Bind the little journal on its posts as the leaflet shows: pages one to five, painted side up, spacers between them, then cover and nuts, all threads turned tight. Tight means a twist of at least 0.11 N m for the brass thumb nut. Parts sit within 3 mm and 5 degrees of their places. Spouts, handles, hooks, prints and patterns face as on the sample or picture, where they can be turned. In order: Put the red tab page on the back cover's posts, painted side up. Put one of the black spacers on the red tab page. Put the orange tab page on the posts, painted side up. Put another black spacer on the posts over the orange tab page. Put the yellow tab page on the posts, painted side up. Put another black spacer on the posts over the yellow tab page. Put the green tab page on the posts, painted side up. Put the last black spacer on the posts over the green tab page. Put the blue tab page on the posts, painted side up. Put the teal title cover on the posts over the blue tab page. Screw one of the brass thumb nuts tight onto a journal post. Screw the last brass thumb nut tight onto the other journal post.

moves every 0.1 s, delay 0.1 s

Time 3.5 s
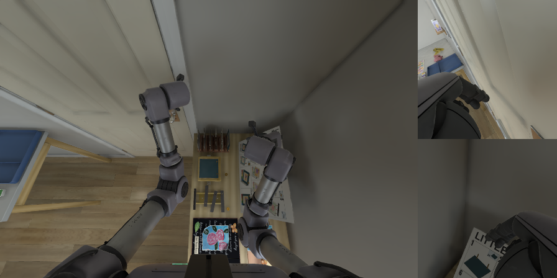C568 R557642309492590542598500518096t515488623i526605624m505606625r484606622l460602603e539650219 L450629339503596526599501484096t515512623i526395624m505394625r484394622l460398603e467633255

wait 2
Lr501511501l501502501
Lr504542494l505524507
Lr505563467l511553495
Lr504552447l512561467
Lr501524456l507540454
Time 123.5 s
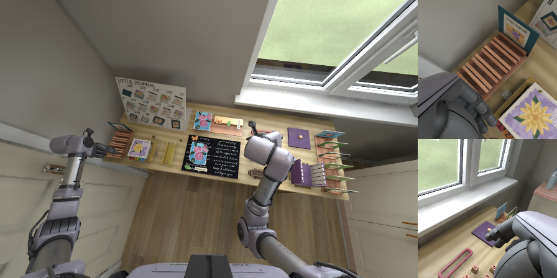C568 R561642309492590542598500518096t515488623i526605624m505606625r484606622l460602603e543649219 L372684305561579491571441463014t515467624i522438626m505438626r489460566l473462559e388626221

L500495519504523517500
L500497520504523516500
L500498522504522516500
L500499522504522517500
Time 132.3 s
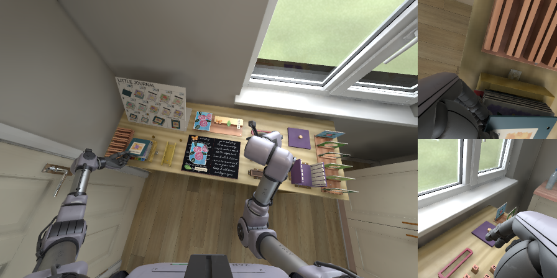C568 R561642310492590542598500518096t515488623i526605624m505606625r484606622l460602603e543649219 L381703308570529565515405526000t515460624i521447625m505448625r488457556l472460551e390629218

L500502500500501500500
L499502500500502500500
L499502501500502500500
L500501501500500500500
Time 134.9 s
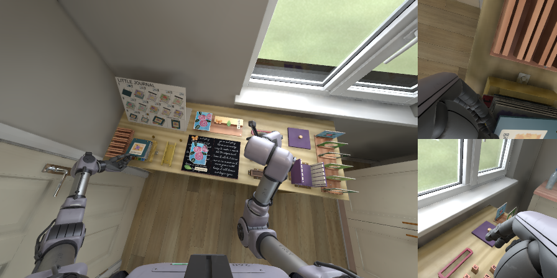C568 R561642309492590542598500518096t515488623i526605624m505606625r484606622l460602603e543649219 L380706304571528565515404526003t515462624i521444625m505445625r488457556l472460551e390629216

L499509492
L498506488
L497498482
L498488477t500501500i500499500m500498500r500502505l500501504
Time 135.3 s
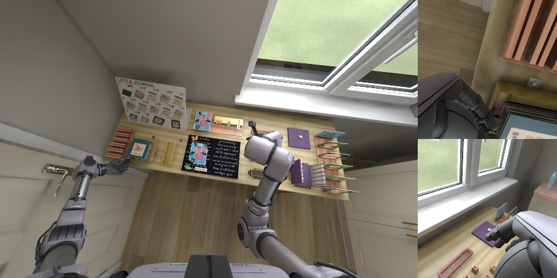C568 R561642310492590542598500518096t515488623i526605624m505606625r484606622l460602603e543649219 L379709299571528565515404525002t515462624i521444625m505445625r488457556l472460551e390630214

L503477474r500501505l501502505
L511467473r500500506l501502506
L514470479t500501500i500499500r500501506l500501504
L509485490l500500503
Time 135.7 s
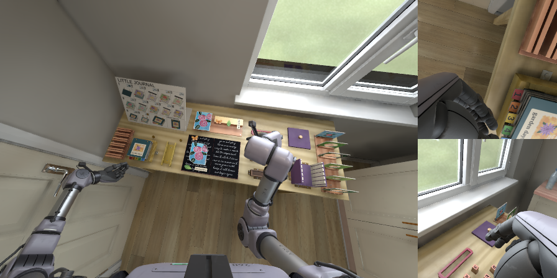C568 R561642309492590542598500518096t515488623i526605624m505606625r484606622l460602603e543649219 L382699288570529565516405526005t515463624i521443625m505443625r488458561l473462557e380619198

Lr500501503l500500502
hold
Lr500500501
hold
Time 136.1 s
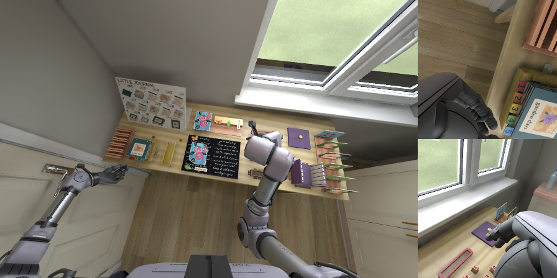C568 R561642309492590542598500518096t515488623i526605624m505606625r484606622l460602603e543649219 L383697287571528565515405526006t515463624i521442625m505443625r489460565l473462559e376614195

hold
Lt500505501i501493502m500503498
Lt499520503i502478504m500512486
Lt500536502i504463502m500517466
Lt500542498i504462497m500510457
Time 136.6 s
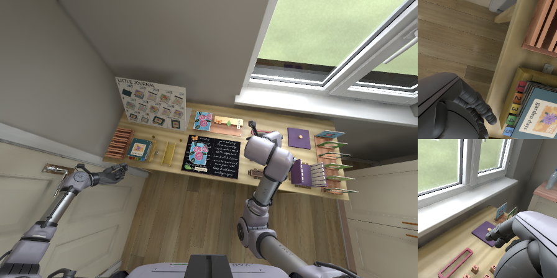C568 R561642309492590542598500518096t515488623i526605624m505606625r484606622l460602603e543649219 L383697287571528565515404526020t514475626i523428628m505451616r489460566l473462559e376614195

Lt501531496i503474496m500501465
hold
hold
hold
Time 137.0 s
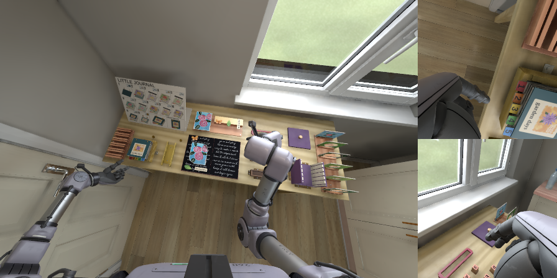C568 R561642309492590542598500518096t515488623i526605624m505606625r484606622l460602603e543649219 L383697287571528565515404525070t515511623i526396625m505457575r489460566l473462559e376614195

hold
L511496507505509505500t500493501i500506501
L521492514510519511500t500489501i499510501
L526490517512523513500t500487501i499512501
L526491516511523512500t500488500i499511500
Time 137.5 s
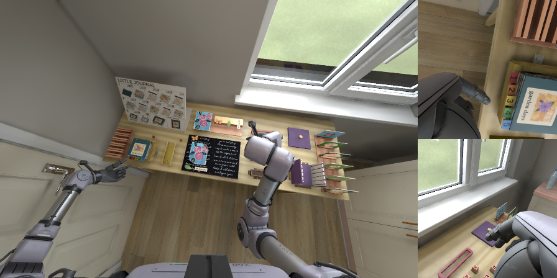C568 R561642309492590542598500518096t515488623i526605624m505606625r484606622l460602603e543649219 L388695290577530557525405516062t515506624i525401626m505457574r489460566l473462559e378616195

L526492516511522512500t500489500i499510500
L526493517512522512500t500489500i499510500
L526495516512522512500t500489500i499510500
L527496516511522512500t500488500i499511500
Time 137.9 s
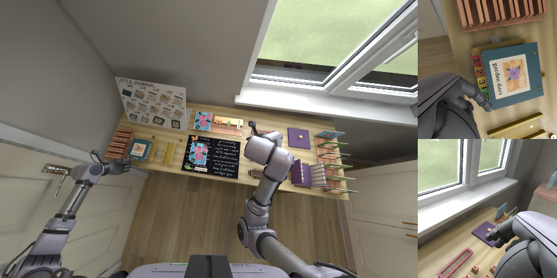C568 R561642309492590542598500518096t515488623i526605624m505606625r484606622l460602603e543649219 L400692296586538534544411487041t515492624i524415626m505457574r489460566l473462559e383623198

L527497516511522513500t500490500i499511500
L527498517512522513500t500492500i499511500
L527500516512522512500t500493500i500506500
L528501516511523512500t500499500i500504500
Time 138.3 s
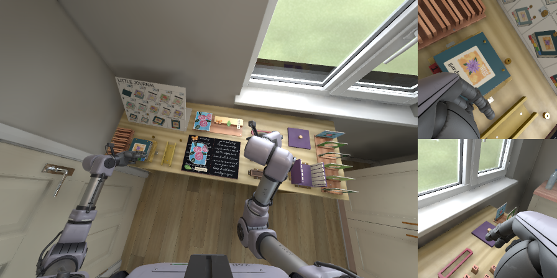C568 R561642309492590542598500518096t515488623i526605624m505606625r484606622l460602603e543649219 L411691302585550512550425457022t515479624i523428626m505457574r489460566l473462559e394634203

L528503516511523512500t500497500
L528504516512522512500t500497499i500507498
L529505515512522513500t500499500i500501500
L529507515511522513500t499499500i500499500
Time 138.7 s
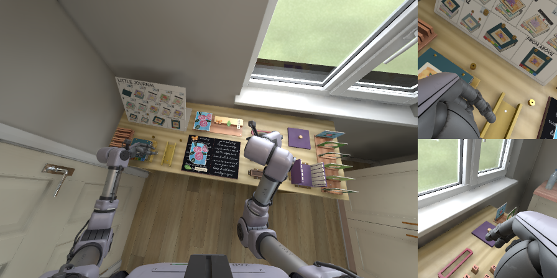C568 R561642309492590542598500518096t515488623i526605624m505606625r484606622l460602603e543649219 L423692308576565494543444429015t515475624i522433626m505457574r489460566l473462559e408643211

L528508515511523512500
L529509515512523512500
L529511514512523513500
L530513514512523513500
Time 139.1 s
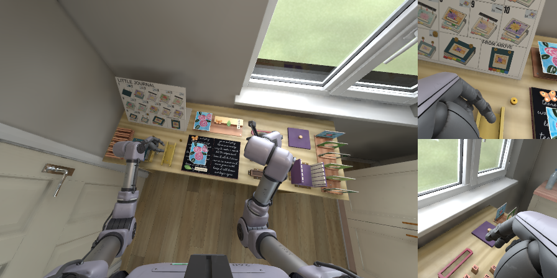C568 R561642310492590542598500518096t515488623i526605624m505606625r484606622l460602603e543649219 L435696315558580483523464410015t515474624i522432626m505457574r489460566l473462559e425648219

L529514514511522513500
L529516514512522513500
L529517513512523512500
L529519512512523512500
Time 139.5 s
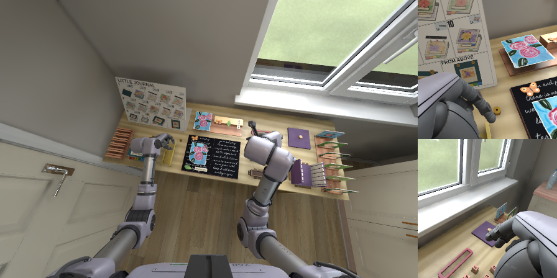C568 R561642310492590542598500518096t515488623i526605624m505606625r484606622l460602603e543649219 L446703321535592483496483402015t515474624i522432626m505457574r489460566l473462559e440649225

L529520513512522513500
L530522513512523513500
L529522512512523513500
L525521511511520512500
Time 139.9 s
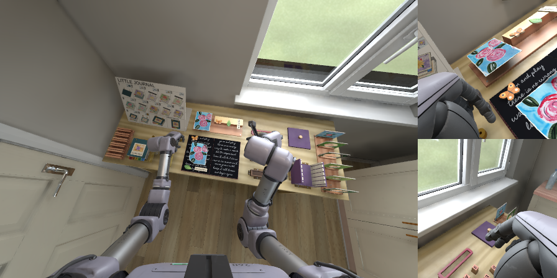C568 R561642309492590542598500518096t515488623i526605624m505606625r484606622l460602603e543649219 L459712327512599491464496407015t515474624i522432626m505457574r489460566l473462559e452648231

L516513506506512507500
L505504502502505503500
hold
L500500500
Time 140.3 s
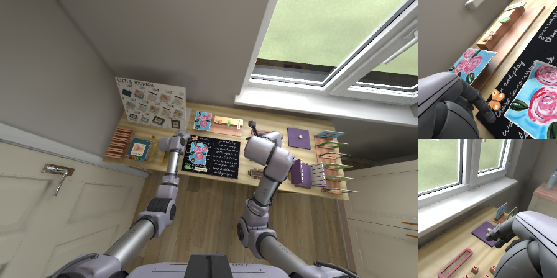C568 R561642309492590542598500518096t515488623i526605624m505606625r484606622l460602603e543649219 L465718330499600500446500416015t515474624i522432626m505457574r489460566l473462559e458646235

hold
B500501499
B499507494
B499520485
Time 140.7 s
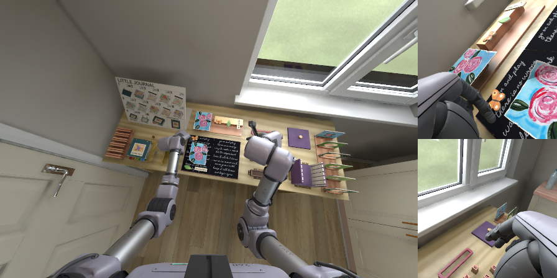C568 R561642309492590542598500518096t515488623i526605624m505606625r484606622l460602603e543649219 L465718330500600500446500416015t515474624i522432626m505457574r489460566l473462559e458646235

B498534474
B497546465
B497555458
B498559454
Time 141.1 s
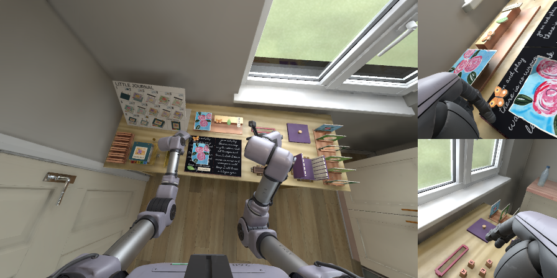C568 R556643306493590542599500516096t515488623i526605624m505606625r484606622l460602603e536651216 L461720329500600500445500417015t515474624i522432626m505457574r489460566l473462559e451648234

B498560453
B498557455
B497551460
B498540469
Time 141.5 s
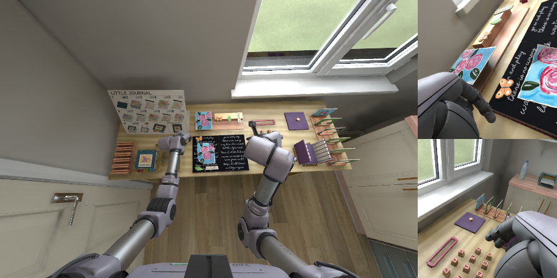C569 R554645303493590542599500516096t515488623i526605624m505606625r484606622l460602603e534653213 L459721326499600500445499417015t515474624i522432626m505457574r489460566l473462559e450649231

B498528478
B499514489
hold
hold
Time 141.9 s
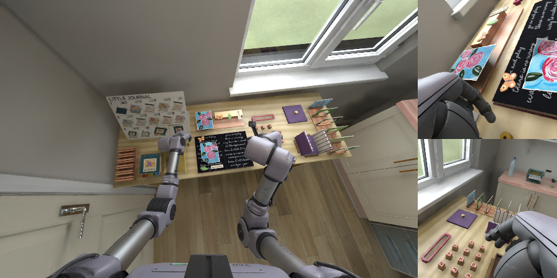C569 R560644307493590542599500517096t515488623i526605624m505606625r484606622l460602603e541651217 L464720329499600500446499416015t515474624i522432626m505457574r489460566l473462559e456648234

hold
hold
hold
hold
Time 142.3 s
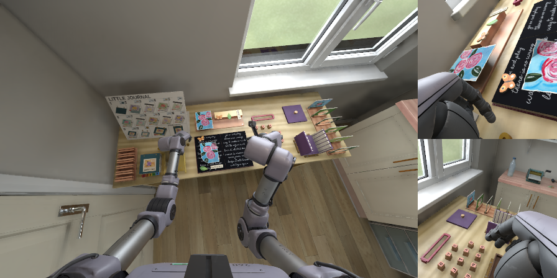C569 R560644308493590542599500517096t515488623i526605624m505606625r484606622l460602603e541651217 L464720329500600500446500416015t515474624i522432626m505457574r489460566l473462559e457648234

L500510500
L500520501
L500520501
L500513501t501498500i500502500
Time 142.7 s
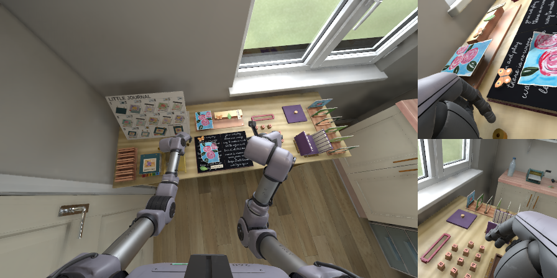C569 R560644308493590542599500517096t515488623i526605624m505606625r484606622l460602603e541651217 L464725329500600499446499416015t515474624i522432626m505457574r489460566l473462559e456648235

L500507500t500495500i499505500
hold
Lt500496500i500505500
Lt500496500i499505500
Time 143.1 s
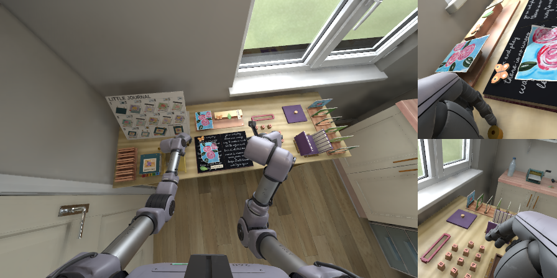C569 R560644308493590542599500517096t515488623i526605624m505606625r484606622l460602603e541651217 L464728329500600500446500416008t515470624i522437626m505457574r489460566l473462559e456647237

Lt500496500i499505500
Lt500496500i499506500
Lt501497499i500504498
Lt501492497i499509496m500500497r500500498l500500498
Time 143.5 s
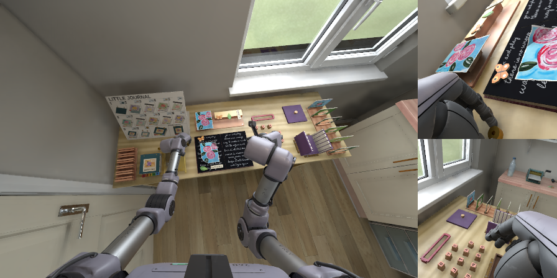C569 R560644308493590542599500517096t515488623i526605624m505606625r484606622l460602603e541651217 L464728330500600500446500416005t514468625i522440627m505457574r489460566l473462559e456647237

Lt502486495i499513494r500500497
L500496500m500500497l500500497
L501477500t503486496i499513495m500500497r500500497
L500457500m500500497r500500497l500500498
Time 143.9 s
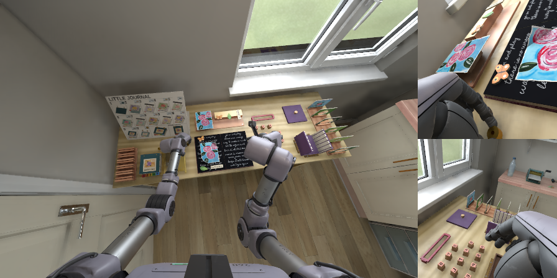C569 R560644308493590542599500517096t515488623i526605624m505606625r484606622l460602603e541651217 L464726329500600500446499416003t513467624i521441625m505456571r489460563l473462557e456647237

L493450496500496499500m500500497l500500498
L483455491500491499500t504487496m500500497r500500497l500500498
L470471482500485500500
L459485477499478500500m500500497r500499497l500499498
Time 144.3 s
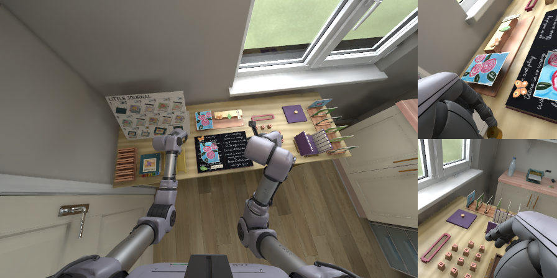C569 R560644308493590542599500517096t515488623i526605624m505606625r484606622l460602603e541651217 L460707327500600501454501411003t513467624i521441625m505456567r489460560l473462555e457650228

L454494473499471500500
L456497475500465500500m500500497r500499498l500499498
L462500478500459500500
L469501482500457501500
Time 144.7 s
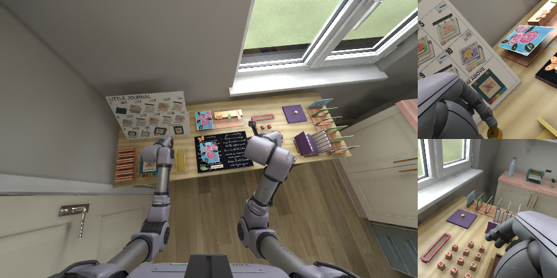C569 R560644308492590542599500517096t515488623i526605624m505606625r484606622l460602603e541651217 L441704316501600500498500400003t514467624i521441625m505456564r488459557l473461552e451653214

L473501484500456501500t504487496m500499499r500499499l500499499
L474501485500455501500
L477502488500455501500
L483502491499456501500
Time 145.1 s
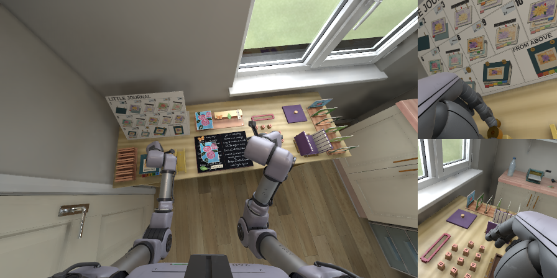C569 R560644308493590542599500517096t515488623i526605624m505606625r484606622l460602603e541651217 L429704309501600500561500420003t514467624i521441625m505456563r488458556l472460551e454653208

L490502495499455501500
L495502498500455501500
L498502499500456500500
L498502499499456500500
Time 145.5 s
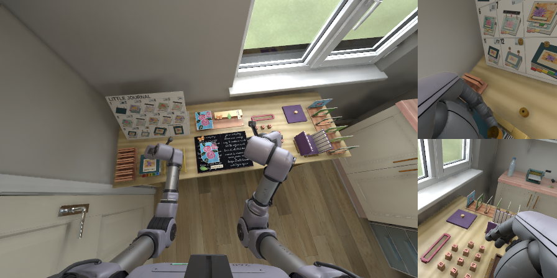C569 R560644308493590542599500517096t515488623i526605624m505606625r484606622l460602603e541651217 L425705306500600501597500475003t514467624i521441625m505455563r488458556l472460551e457652217

L498502500499455500500
L498502500499455500500
L498502499499456500500
L497502499499455500500
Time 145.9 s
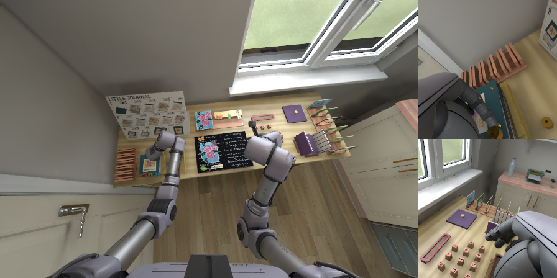C569 R560644308493590542599500517096t515488623i526605624m505606625r484606622l460602603e541651217 L424706306500600501592499540003t514467624i521441625m505455563r488458556l472460551e457648233

L497502499499456500500
L497501499499459500500
L499500499499474499500
hold
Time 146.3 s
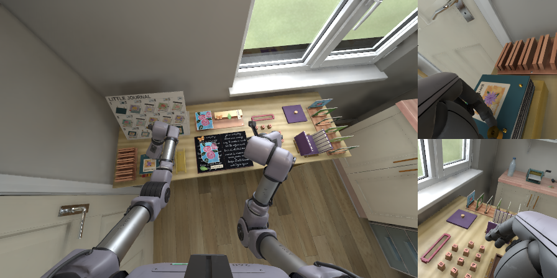C569 R560644308493590542599500517096t515488623i526605624m505606625r484606622l460602603e541651217 L422707305499600501551500586003t514467624i521441625m505455563r488458556l472460551e451642248

hold
L501500500499500500500
hold
hold
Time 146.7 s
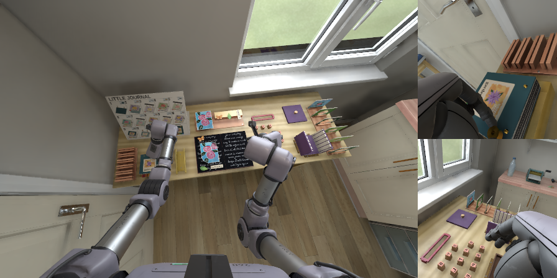C569 R560644308493590542599500517096t515488623i526605624m505606625r484606622l460602603e541651217 L422707305500600500548500588003t514467624i521441625m505455563r488458556l472460551e450641250

L499500500
L497501501
L496501502
L495501502
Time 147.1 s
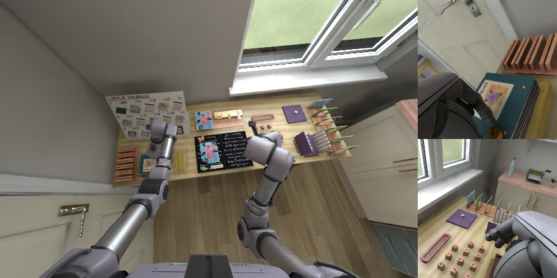C569 R560644308493590542599500517096t515488623i526605624m505606625r484606622l460602603e541651217 L422707305500600500548501588003t514467624i521441625m505455563r488458556l472460551e450641251

L494501502
L496502501t505486496r500499500l500499499
L498503501
L500504500
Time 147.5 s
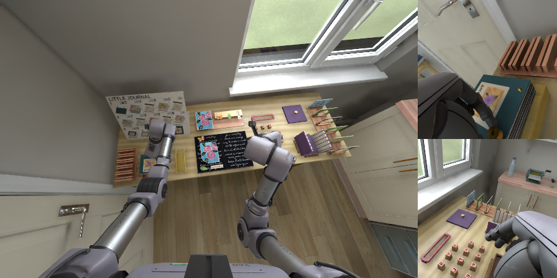C569 R560644308493590542599500517096t515488623i526605624m505606625r484606622l460602603e541651217 L420708306500600500548500588003t515467624i521441625m505455563r488457556l472460551e448640252

L500504500501500500500
L500503500
hold
hold
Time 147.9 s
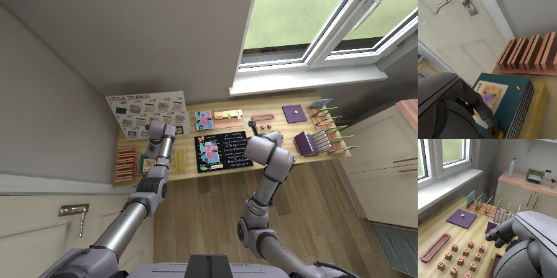C569 R560644308493590542599500517096t515488623i526605624m505606625r484606622l460602603e541651217 L420709306500600500548500588003t515467624i521441625m505455563r488457556l472459550e448640252

L500499500500506500500
L500499500500513500500
L500500499500519500500
L499501499500525500500
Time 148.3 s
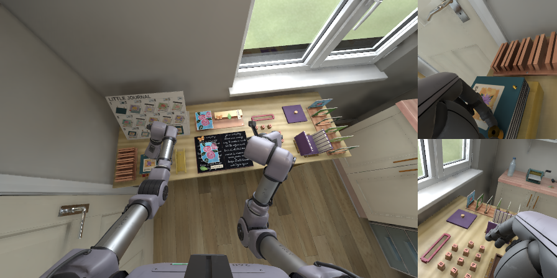C569 R560644308493590542599500517096t515488623i526605624m505606625r484606622l460602603e541651217 L420709306500600500559500581004t516467624i521441625m505455563r488457556l472459550e449641250

L499501499500533500500t502486495
L500500498500538500500
L499500498500541500500
L498500499500543501500
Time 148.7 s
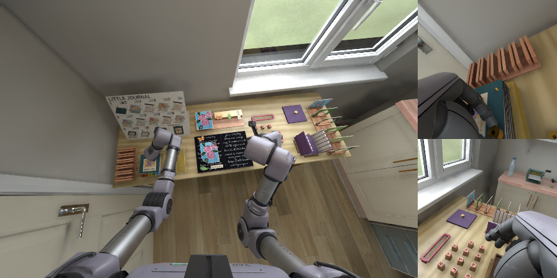C569 R560644308493590542599500517096t515488623i526605624m505606625r484606622l460602603e541651217 L419709306501600500591499541003t515467624i521441625m505455563r488457556l472459550e453647239

L499500499501544501500
L499500499501544500500
L498500499501543500500
L498500500501543500500
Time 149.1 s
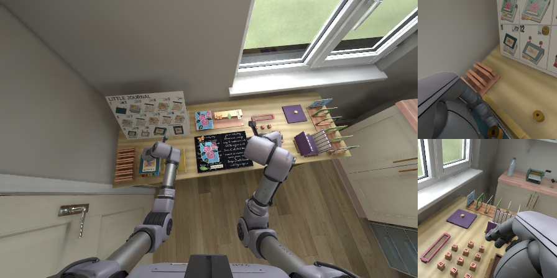C569 R560644308493590542599500517096t515488623i526605624m505606625r484606622l460602603e541651217 L419709305500600500597500478003t515467624i521441625m505455563r488457556l472459550e453652221

L498501500500544500500
L498500500500544500500
L498500501501543499500
L499501501501543499500
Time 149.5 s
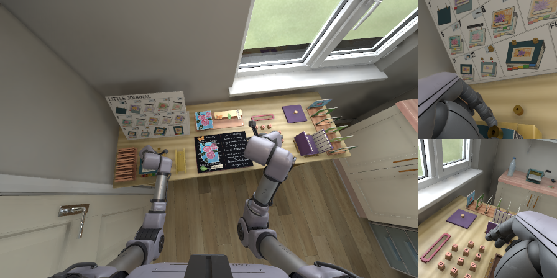C569 R560644308493590542599500517096t515488623i526605624m505606625r484606622l460602603e541651217 L418709305499600499563500423003t515467624i521441625m505455563r488457556l472459550e447654207

L499500501500544499500
L499500501500544499500
L499500501500544499500
L500500501500544499500
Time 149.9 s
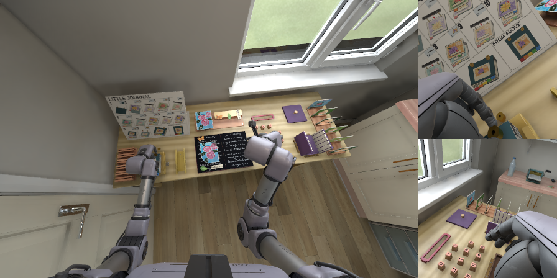C569 R560644308492590542599500517096t515488623i526605624m505606625r484606622l460602603e541651217 L418710306499600500504500400003t515467624i521441625m505455563r488457556l472459550e433653202

L500500501500544499500
L500500501499544498500
L500499501499543498500
L500499501499543499500
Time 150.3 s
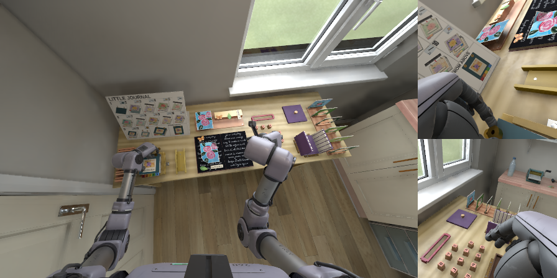C569 R560644308493590542599500517096t515488623i526605624m505606625r484606622l460602603e541651217 L418710306499600500442500419003t515466624i522441625m505455563r488457556l472459550e417649208

L501500501499544499500
L501499501499544499500
L501499501499543499500
L502500501499544499500
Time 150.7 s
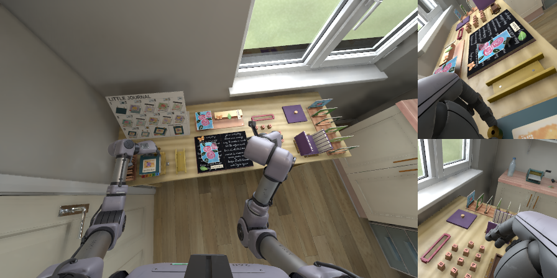C569 R560644308493590542599500517096t515488623i526605624m505606625r484606622l460602603e541651217 L418710307499600501404499471003t515467624i522441625m505455563r488457556l472459550e412645223

L502499500499543499500
L502499500498544500500
L502499500498543500500
L502499500499541500500
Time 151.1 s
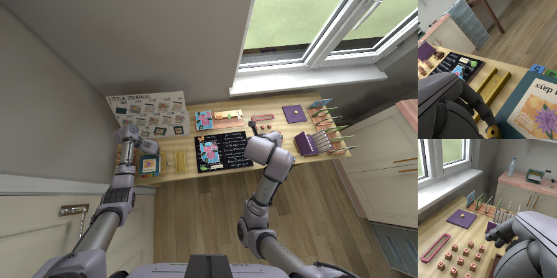C569 R560644308493590542599500517096t515488623i526605624m505606625r484606622l460602603e541651217 L419710307500600501406499535003t515467624i521441625m505455563r488457556l472459550e419641243

L502499499499535500500
L502499499498529501500
L501499499498522501500
L501499499499516500500
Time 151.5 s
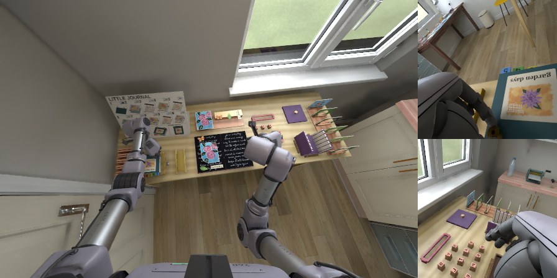C569 R560644308493590542599500517096t515488623i526605624m505606625r484606622l460602603e541651217 L419710306500600501434500575003t515467624i521441625m505455563r488457556l472459550e429635256

L501499499500508500500
L500499500
hold
hold
hold
